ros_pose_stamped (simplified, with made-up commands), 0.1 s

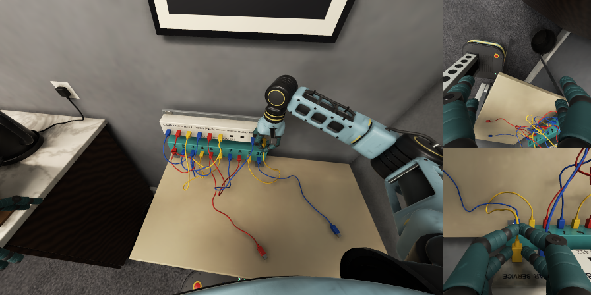R 484 -232 983, 1 -1 -100, 29 96 0, 0, tips 18 -2 130, 19 7 132, -19 12 130, -19 -13 131. L 300 440 1021, 5 -26 -96, 99 16 1, 112, tips 19 66 131, 19 -66 131, -19 -66 131, -19 66 131. Base. Camera 123 -10 1446, 63 -11 -77, -17 -99 0
right_pose: {position: {x: 0.4837, y: -0.2324, z: 0.9826}, orientation: {x: 0.148, y: 0.989, z: -0.002, w: 0.005}}
right_gripper: {position: 0.0000}
right_thumb: {thumb_x: 0.0184, thumb_y: -0.0023, thumb_z: 0.1304}
right_index: {index_x: 0.0186, index_y: 0.0067, index_z: 0.1320}
right_middle: {middle_x: -0.0186, middle_y: 0.0124, middle_z: 0.1303}
right_ring: {ring_x: -0.0186, ring_y: -0.0129, ring_z: 0.1306}
left_pose: {position: {x: 0.3003, y: 0.4403, z: 1.0213}, orientation: {x: 0.641, y: 0.756, z: -0.084, w: 0.105}}
left_gripper: {position: 0.1117}
left_thumb: {thumb_x: 0.0185, thumb_y: 0.0662, thumb_z: 0.1308}
left_index: {index_x: 0.0186, index_y: -0.0660, index_z: 0.1308}
left_middle: {middle_x: -0.0186, middle_y: -0.0660, middle_z: 0.1308}
left_ring: {ring_x: -0.0186, ring_y: 0.0660, ring_z: 0.1309}
base: {forward: 0.0000, left: 0.0000, turn_left: 0.000}

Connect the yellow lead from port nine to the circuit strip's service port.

right_pose: {position: {x: 0.4904, y: -0.2349, z: 0.9819}, orientation: {x: 0.149, y: 0.989, z: -0.002, w: 0.007}}
right_thumb: {thumb_x: 0.0190, thumb_y: 0.0235, thumb_z: 0.1117}
right_index: {index_x: 0.0186, index_y: -0.0342, index_z: 0.0990}
right_middle: {middle_x: -0.0186, middle_y: -0.0251, middle_z: 0.1035}
right_ring: {ring_x: -0.0186, ring_y: 0.0252, ring_z: 0.1038}
left_pose: {position: {x: 0.3019, y: 0.4397, z: 1.0210}, orientation: {x: 0.641, y: 0.756, z: -0.085, w: 0.104}}
left_index: {index_x: 0.0186, index_y: -0.0659, index_z: 0.1309}
left_middle: {middle_x: -0.0186, middle_y: -0.0659, middle_z: 0.1308}
left_ring: {ring_x: -0.0186, ring_y: 0.0659, ring_z: 0.1310}
